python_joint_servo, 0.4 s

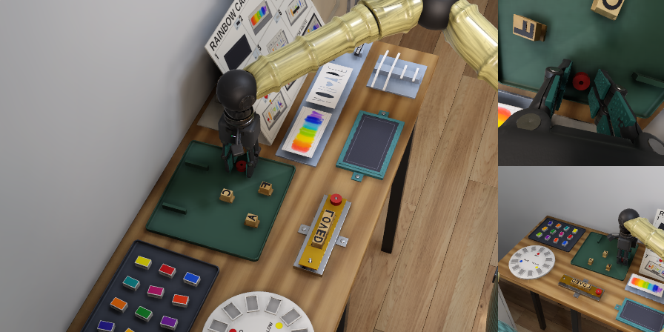R joints 106 24 76 88 105 84 -40, 804 -4 26, 0 0 -100, 98 20 0, 37. Torso joints 474. Camera 130 1000 1472, 35 -53 -77, -86 -51 -3
arm.servo_j([1.857, 0.426, 1.326, 1.539, 1.832, 1.461, -0.703])
arm.gripper.move(0.037)
torso.move(0.474)

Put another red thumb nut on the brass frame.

arm.servo_j([1.856, 0.426, 1.326, 1.538, 1.832, 1.461, -0.704])
arm.gripper.move(0.012)
